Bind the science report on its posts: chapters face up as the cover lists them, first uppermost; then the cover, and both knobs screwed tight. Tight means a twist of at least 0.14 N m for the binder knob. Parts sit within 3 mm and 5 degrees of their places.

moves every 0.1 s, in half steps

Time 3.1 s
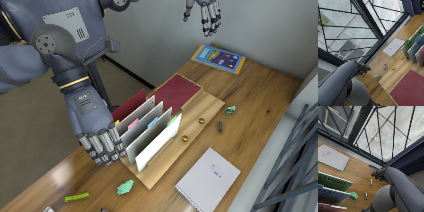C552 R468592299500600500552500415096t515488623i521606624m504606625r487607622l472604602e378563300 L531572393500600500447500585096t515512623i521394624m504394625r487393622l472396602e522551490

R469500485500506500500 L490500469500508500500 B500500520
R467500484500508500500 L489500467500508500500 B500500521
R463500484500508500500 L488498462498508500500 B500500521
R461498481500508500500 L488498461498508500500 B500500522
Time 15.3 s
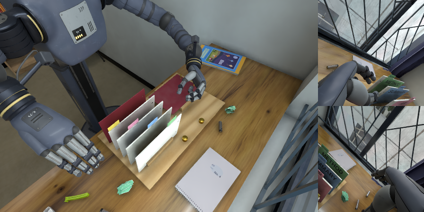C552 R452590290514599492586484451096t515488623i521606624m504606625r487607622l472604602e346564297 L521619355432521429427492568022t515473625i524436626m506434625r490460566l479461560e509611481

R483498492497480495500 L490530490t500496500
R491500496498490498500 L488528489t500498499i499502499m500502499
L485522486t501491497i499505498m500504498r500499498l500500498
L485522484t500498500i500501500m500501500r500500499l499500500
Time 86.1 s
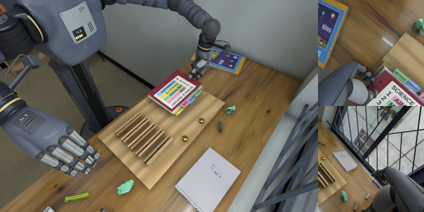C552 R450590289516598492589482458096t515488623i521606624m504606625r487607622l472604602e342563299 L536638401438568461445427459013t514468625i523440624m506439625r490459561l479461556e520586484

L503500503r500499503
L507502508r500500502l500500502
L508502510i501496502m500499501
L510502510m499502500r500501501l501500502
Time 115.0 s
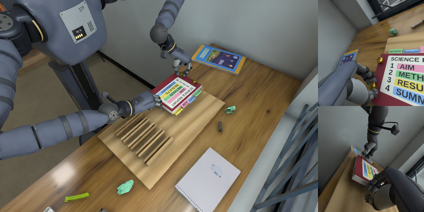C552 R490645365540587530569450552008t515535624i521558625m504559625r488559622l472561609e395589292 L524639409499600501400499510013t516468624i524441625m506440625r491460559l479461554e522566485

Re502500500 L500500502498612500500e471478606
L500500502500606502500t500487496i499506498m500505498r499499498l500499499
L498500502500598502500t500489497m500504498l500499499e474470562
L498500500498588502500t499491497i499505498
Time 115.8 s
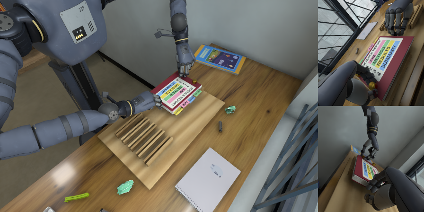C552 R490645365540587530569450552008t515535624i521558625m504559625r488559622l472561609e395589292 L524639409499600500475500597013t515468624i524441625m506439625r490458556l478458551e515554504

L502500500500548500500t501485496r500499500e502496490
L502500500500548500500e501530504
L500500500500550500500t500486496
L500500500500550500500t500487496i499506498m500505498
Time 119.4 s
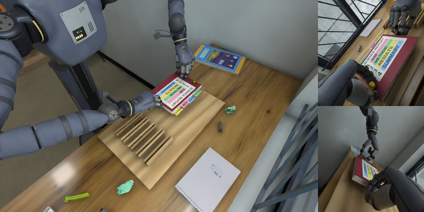C552 R490645365540587530569450552008t515535624i521558625m504559625r488559622l472561609e395589292 L524639409499600501459499591024t515473624i524434625m507434625r490460566l479461559e514563507

L502500500500418498500
L502500498500408498500
L500500498500400500500
L500500498500394500500e531518406
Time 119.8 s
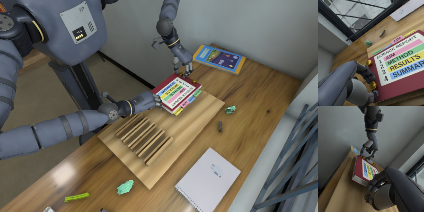C552 R490645365540587529569450552008t515535624i521558625m504558625r488559622l472561609e395589292 L524639409499600500412499547024t515473624i523433625m507434625r490460566l479461559e518569498

L500500498502390498500
L500500498502390498500t500496500i500504500m500505500
L498502500502390500500e511526396
L498500502502408500500t500501500i500504500m500505500e506502415
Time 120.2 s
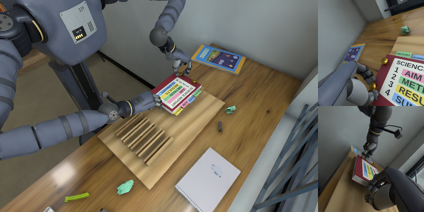C552 R490645365540587530569450552008t515535624i521558625m504558625r488559622l472561609e395589292 L524639409500600499405500469019t515471624i523436625m507437625r490460566l479461559e523574477

L500498500502450500500t500499500i501500500m500501500
L500500500502484500500t502488497i500504499m499505498r500500499l500499499
Lt503475492i499510497m499511495r500500497l501500498
Lt503471489i498512496m499513494l501500497
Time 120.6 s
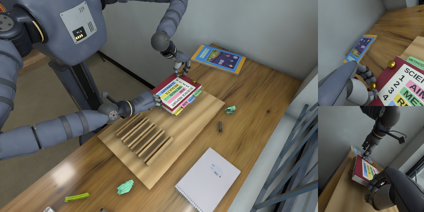C552 R490645365540587530569450552008t515535624i521558625m504559625r488559622l472561609e395589292 L524639409500600500414500448014t515468624i524440625m506439625r490460565l479461558e524574471

Lt503472489i498511496m499514493r500500497l501500497
Lt501477491i498509497m500513494r500500497
L502500502500516500500t501478492m500512495r500500497l500500498
L502502502500556500500t500486496i499505499m500508497r500500497l500500498e501480543
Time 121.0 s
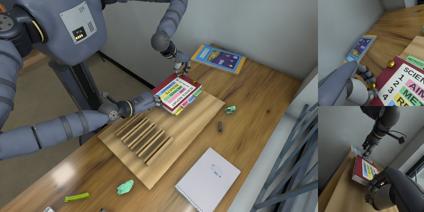C552 R490645365540587530569450552008t515535624i521558625m504559625r488559622l472561609e395589292 L524639409500600500412500452013t516468624i523440624m506440625r491460561l479461555e524573472

L502502502500592500500r500500497l500500498
L500502502500608502500t500485495l500499498e490468594
L500504502500612502500r499499498l500499498
L500504502500612500500t499486495i500504498m500507497e475476605
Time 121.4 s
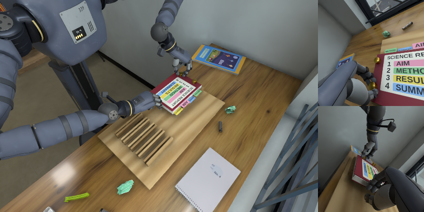C552 R490645365540587530569450552008t515535624i521558625m504559625r488559622l472561609e395589292 L524639409499600500403499523013t516468624i523440625m506440625r490460558l479460552e521567490

L500502502500608500500t499487496r500499498l500499499
L500502502500602500500t499486496r500499499
Re498500500 L500502500498594502500t499483494i499506498m500509496l500499499e479466547
L500502500498578502500t499481494i499507498m500510496r500498499
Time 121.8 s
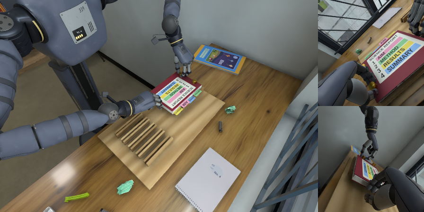C552 R490645365540587530569450552008t515535624i521558625m504559625r488559622l472561609e395589292 L524639409500600501444499583013t515468624i524440624m506439625r490458557l478459551e515562504

L500502500498560502500
L500502500500550502500
L500502500500548500500
L502502500500550500500t500485495i499504499m499509496e504490493
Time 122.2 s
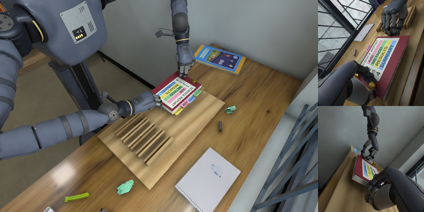C552 R490645365540587530569450552008t515535624i521558625m504559625r488559622l472561609e395589292 L524639409500600501482499598013t515468624i524441624m507439625r490457556l478458551e515555504

L502502500500550500500t500487496i499503499m499508497e502518498
L500502500500550500500
L500502500500552500500
L500502500500558502500t499486496i499505499
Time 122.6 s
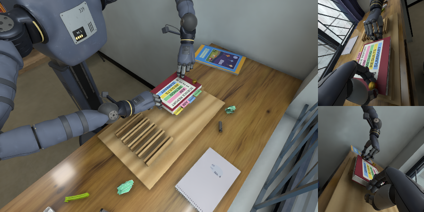C552 R490645365540587530569450552008t515535624i521558625m504559625r488559622l472561609e395590292 L524639409500600501518499598013t515468624i524440624m506439625r490457556l478458551e516560503

L500502500500572502500t498487496i499504499
L500502500500588500500t498485495i499505498
L500502500500600500500t498486495e524520427
L500502498500608500500
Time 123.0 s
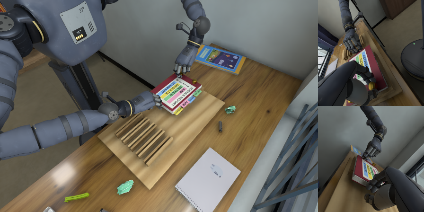C552 R490645365540587529570450552008t515535624i521558625m504559625r488559622l472561609e395589292 L524639410500600500571500570013t515468624i523440624m506439625r490457556l478458551e520566494

L498502498500612500500t499485495m500509496
L498502498500612500500t500483494i499506498e516506399
L498500500502612500500t500481494m500510496
L498500500502612498500t500480493e504494407
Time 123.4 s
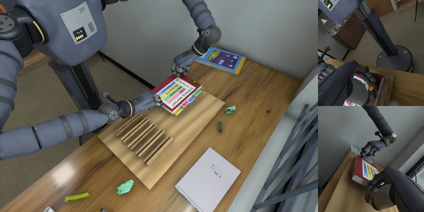C552 R490645365540587530569450552008t515535624i521558625m504558625r488559622l472561609e395590292 L524639409500600499600500496013t515468624i523440624m506440625r490457556l478458551e524567474

L498502500502610498500i499506498
L500502500502608498500t499483494i499505498m499509496e497488430
L500500500502570500500t499493498i500502499m500504498
L500500500502520500500t500501500i500499500m500499500
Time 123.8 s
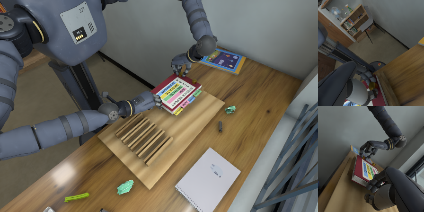C552 R490645365540587530569450552008t515535624i521558625m504558625r488559622l472561609e395589292 L524639409499600500574500433013t516468624i523440624m506439625r490457556l478459551e524565461

L500502502500464498500t500502500i500498500m500498500
L500502502500420498500t500503500i500497500m500497500
L501502504500396500500t500503500e503506568
L502502502500390500500
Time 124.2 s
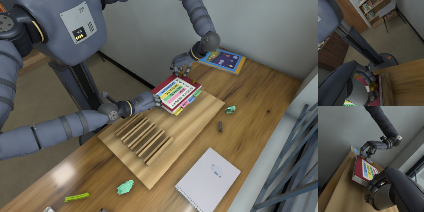C552 R490645365540587530570450552008t515535624i521558625m504558625r488559622l472561609e395589292 L524639409500600500597500475020t515471624i524437624m507436625r490457556l478458551e524567469

L502502502502390500500i500501500m500499500
L500500502500390500500i500500501m500497500r500501502l500501501e492498592
L502500500500392500500
L500500500500392500500i500499500m500497500l500500501
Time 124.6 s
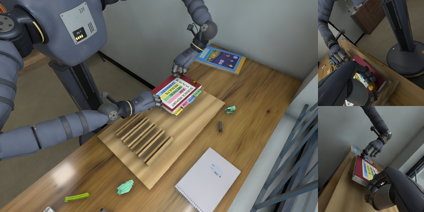C552 R490645365541586530569450552008t515535624i521558625m504559625r488559622l472561609e395590292 L524639409500600501585500552022t515473624i524437625m507434625r490458557l478459551e521567488

L500500500500394500500r500500501l500500501e475484585
Re502498502 L500502500498398498500e477466567
L500502500498412498500m500500501r500500501l501500501
L500500500498432500500r500500502l501500502e486464526
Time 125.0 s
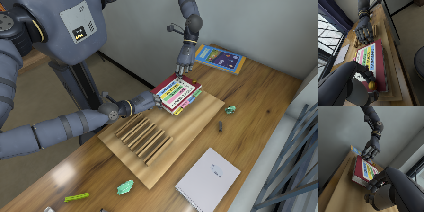C552 R490645365540587530569450552008t515535624i521558625m504558625r488559622l472561609e395589292 L524639409500600501528499596023t515473624i524436624m507433625r490458558l478459553e516561502

L502500498500444502500r500501502
L502502500502446502500l500501501e494480507
L498502500502446500500e495506513
L498502502500444500500m500501500e495530515
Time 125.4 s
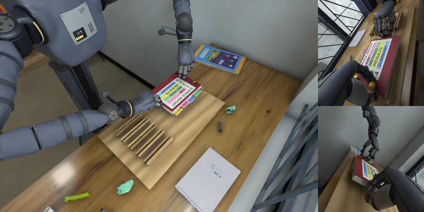C552 R490645365540587530569450552008t515535624i521558625m504559625r488559622l472561609e395590292 L523639409500600501488499599023t515473624i524436624m507433625r490459560l478460554e514557505

L502502502500442500500
L503502503500442500500
L502502500502432500500
L502502498502418500500m499500500
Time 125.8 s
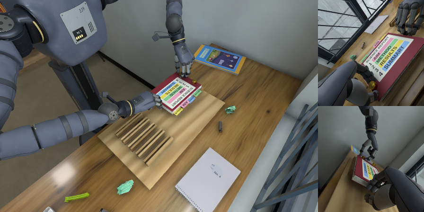C552 R490645365540587530569450552008t515535624i521558625m504558625r488559622l472561609e395590292 L523639409499600500447499585023t515473624i524436625m507434625r490459560l478460554e514564506

L502502498500408498500
L502502498500398498500e530520421
L502502498500392500500
L500502498500390500500
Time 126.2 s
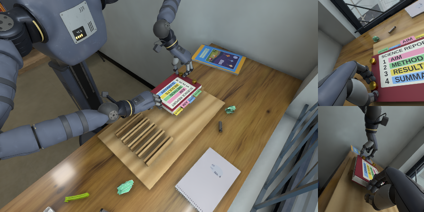C552 R490645365540587530569450552008t515535624i521558625m504558625r488559622l472561609e395589292 L524639409499600499404500528023t515473624i524436625m506434625r490459560l478460554e520569492

L498502500502390500500t500496501i500502501m500504501r500501506l501501505e519528396
L500502500504392501500m500504500e511520394
L500502500504408501500t500495500i500503500m501505500e506504415
L498502500502448500500t502497499i500501500m500501499
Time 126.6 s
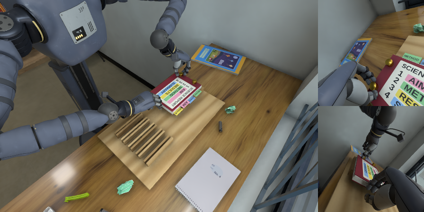C552 R490645365540587530569450552008t515535624i521558625m504559625r488559622l472561609e395590292 L524639409500600499411499454017t513470625i524437625m506438625r491460566l479461559e524573473

Lt503490497i499503499m500503498r499500498l500499499
L500502500502498500500t503484495i499507498m500506497r500500497l500500497
Lt503478492i498511496m500509496r500500497
Lt503478492r500500497l501500497
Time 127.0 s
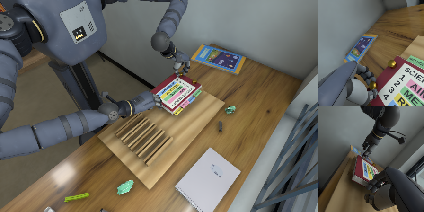C552 R490645365540587530569450552008t515535624i521558625m504558625r488559622l472561609e395589292 L524639409500600500415500448013t514468624i523438625m506441624r490460563l479461557e524573470

L502500500500516500500t503479493i498511496m499508497r500500497
L502500498500558500500t502486496i499508498m499505499r500500497l501499498e501476541
L502500498500594502500r500500497l500499498
L500500500500608502500t502485495m500505498l500500498e490470592
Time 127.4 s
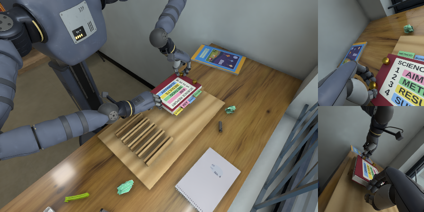C552 R490645365540587530569450552008t515535624i521558625m504558625r488559622l472561609e395589292 L524639409500600500401500483013t514468624i523438625m506441624r490460560l479460554e523569479

L500502498500610500500t502486496i499507498m500504498r500499497l500500498
L500502498500610500500t501489497i499506498m500503499l500499498e476478601
L498502500500608502500m500502499
L498502500500602502500r499499499e472476574
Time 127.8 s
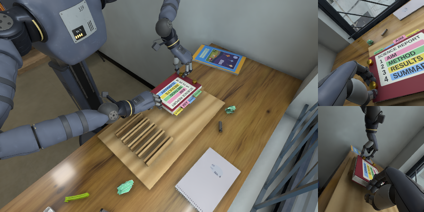C552 R490645365540587530569450552008t515535624i521558625m504558625r488559622l472561609e395589292 L524639409500600501419499559013t514468624i523438625m506441624r490459557l479459551e518564499

L498502500500594502500m500503498l500499499e481464541
L498502500498576502500t501488496i500507498m500504498r500499499
L498502500498558502500t501487496i500508498r500499499
L498500500500550500500t501486496m500505498r500499499e501464488
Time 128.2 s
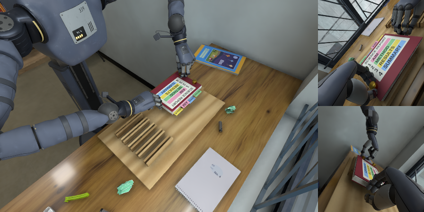C552 R490645365540587530569450552008t515535624i521558625m504558625r488559622l472561609e395589292 L524639409500600500464500593013t514467624i524438625m506441624r490458556l478458551e515558505

L498500500500548500500
L500500498500548500500e504488491
L500500498500548500500e503522503
L500502500500550500500t500488496i498507498m500504498e503540503
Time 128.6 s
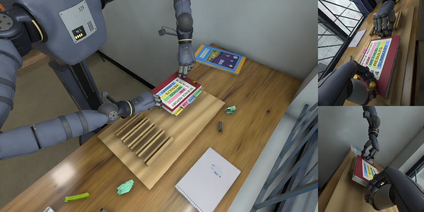C552 R490645365540587530569450552008t515535624i521558625m504558625r488559622l472561609e395589292 L524639409500600500498500600013t514468624i524439625m506441624r490457556l478458550e515555503

L498500502500552500500i498506498
L498500500500554500500t500489497i499506498m500503499
L500502500500568500500
L500500500500586500500
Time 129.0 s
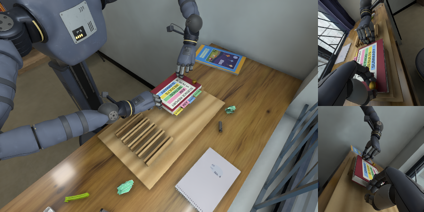C552 R490645365540587530569450552008t515535624i521558625m504558625r488559622l472561609e395589292 L524639409500600500539500592013t513468624i524438625m506440624r490457556l478458550e517563501

L498500500500598500500e525520434
L498500500500606500500
L500500500500610500500e521510406
L500500502500610500500t501490497
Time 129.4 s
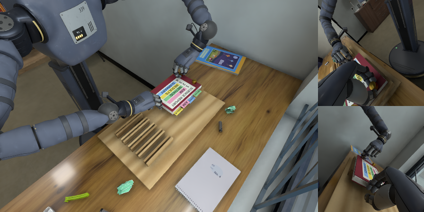C552 R490645365540587530569450552008t515535624i521558625m504558625r488559622l472561609e395589292 L524639409500600500592501540013t513468624i524438625m506440625r490457556l478458550e522567485

Rm500501501 L500500502500610498500e511498404
L500500502500612498500t500491497
L500500502502612498500e500490416
L500500502502610500500t499490497
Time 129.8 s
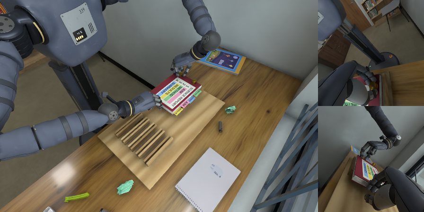C552 R490645365540587530569450552009t515535624i521558625m504559626r488559622l472561609e395590292 L524639409500600500592500460013t514468624i524438625m506440625r490457556l478458550e524566466

L502500502502578500500t500495499i499503499m500502499
L502500502500528500500t501500500i500499500m500499500
L502500502500472500500t500502500i500498500m500498500e503496513
Rm500500499 L502502502500424500500t500503500i500497500m500497500
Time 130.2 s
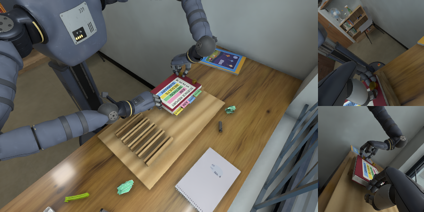C552 R490645365540587530569450552009t515535624i521558625m504559626r488559622l472561609e395590292 L524639409500600500579500438016t514469624i524437625m506439625r490457556l478458550e524566461

Rm500499499 L502502502500398500500t501504500i500496500m500496500
Re498500500 L500500502500390500500t501503500i500498500e501506580
L500500502500388500500i500499500
L500500500500388500500e491496596
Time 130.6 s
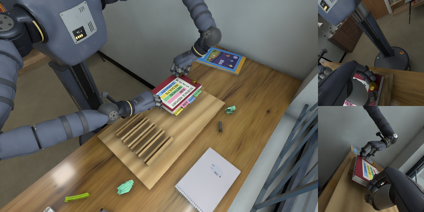C552 R490645365540587530570450552008t515535624i521558625m504558625r488559622l472561609e395590292 L524639409500600501599500510023t514473624i524434625m506435625r490457556l478458550e524567477

L500500500500390500500m500499500r500501502l500501501
L500500500498390500500e481488596
L500500500498394500500r500502503l500500503
L500500500498402500500r500500502l500500503e477480569
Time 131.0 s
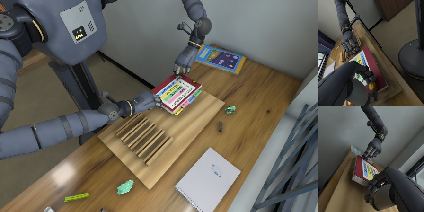C552 R490645365540587530569450552008t515535624i521558625m504558625r488559622l472561609e395590292 L524639409500600501562499578023t514473624i524434625m506434625r490459558l478459552e519565496

L500500498498412500500i500499500r500500502l500500502e481468547
L500500498498428500500r500500502l500500501e486460528
L500500500500442500500l501501502
L500500500500448502500r500500502l501502503
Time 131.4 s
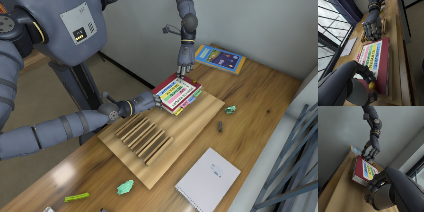C552 R490645365540587530569450552008t515535624i521558625m504558625r488559622l472561609e395590292 L524639409500600501512499599023t514473624i524434625m506434625r490459561l478459555e516557503

L500500500500448502500r500500502l501501502e495490511
L498502500500446500500m501499500r500500502l500500502e496516518
L500502500500444500500t501500500r500500502l500500502e495538521
L502502500500444500500r500500502e496544518
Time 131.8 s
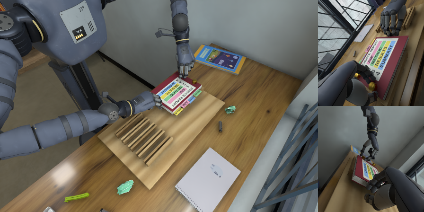C552 R490645365540587530569450552008t515535624i521558625m504558625r488559622l472561609e395589292 L523639409499600500473500596024t514473624i524434625m506434625r490459563l478460558e514559506

L502502500500440498500
L502502498502428498500
L502500498500414500500t502500501
Rm500501501 L502500498500404500500i499499501
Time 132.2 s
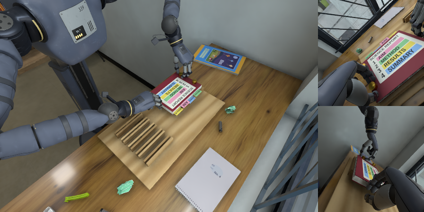C552 R490645365540587530569450552008t515535624i521558625m504558625r488559622l472561609e395589292 L524639409499600500429499570024t515473624i524434625m507433625r490459564l478461558e516566503

L502502498500396498500e531520415
L500502498502392498500
L500502500502390498500t500497500i500503500m500501501r500501502l500500501
L500502500502390500500t500494500i500507500m500504501e515530397
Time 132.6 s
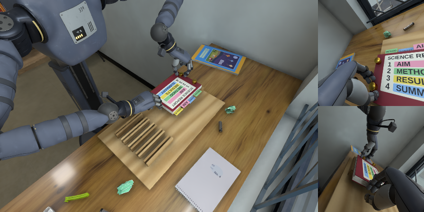C552 R490645365540587530569450552009t515535624i521558625m504558626r488559622l472561609e395590292 L524639409500600499400500500024t515473625i523434626m507433625r490460565l478461559e522572485

L500502502504392501500m500505500e508514397
L500502500504422501500t501496499i500502499m500502499e504498425
L500502500504464499500t503482494i499507497m499506497r500499498l501500499
Lt504474489i498512495m499511494r500500497l501500497
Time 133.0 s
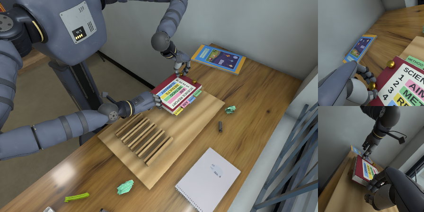C552 R490645365540587530569450552009t515535624i521558625m504559626r488559622l472561609e395590292 L524639409500600500415500448015t514468624i523439625m506437625r490460566l478461559e524573470

Lt502484495i499507498m499507497r500500497
Lt502483494i499508497m500508496r500500497l501500497
Rm500500499 L502500502500502500500t502482494i499509497m500509497r500500497
L502500502500532502500m500508497r500500497l500500498
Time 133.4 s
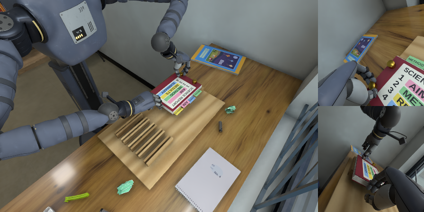C552 R490645365540587530569450552009t515535624i521558625m504559626r488559622l472561609e395590292 L524639409500600500415500448013t514467624i524440625m506438624r490460562l479461555e524573470

L502500502500576502500t502482494i498508498r500500497l500500498e499474559
L502500502500602500500t501483494i498507498l500500498
L502500502500610500500t500484494m500506497r500499497l500499498e487472597
L502500500500612500500t499486496i499506498m500505498l500499498
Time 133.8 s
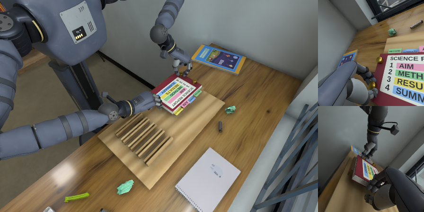C552 R490645365540587530569450552009t515535624i521558625m504559625r488559622l472561609e395590292 L524639409499600500401499511013t516467624i523440625m506438624r491460558l479460553e522568486

L500500500498612500500t499486495e473478605
L500500500498606500500t499485495r499499499l500499499
Re498500500 L500502500500598500500e476470560
L500500500500588502500e484460535
